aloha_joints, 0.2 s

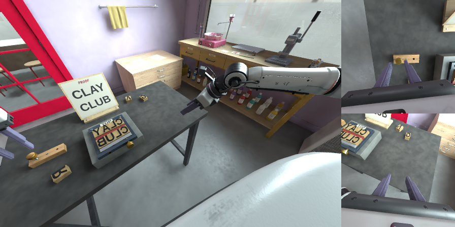R joints 112 79 -117 121 -98 49 15, 489 -283 122, 50 29 -82, 50 -87 0, 54. L joints 77 44 -64 62 73 -101 -146, 574 393 96, 1 1 -100, 34 -94 0, 44. Torso joints 362. Base. Camera 143 -34 495, 65 -30 -70, -42 -91 0
[1.350, 0.767, -1.109, 1.077, 1.272, -1.756, -2.552, 0.35, 1.955, 1.371, -2.038, 2.118, -1.706, 0.859, 0.268, 0.42, 0.362, 0.000, 0.000, 0.000]

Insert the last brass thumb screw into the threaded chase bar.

[1.348, 0.769, -1.108, 1.079, 1.273, -1.754, -2.552, 0.35, 1.955, 1.371, -2.038, 2.119, -1.708, 0.860, 0.270, 0.42, 0.362, 0.000, 0.000, 0.000]
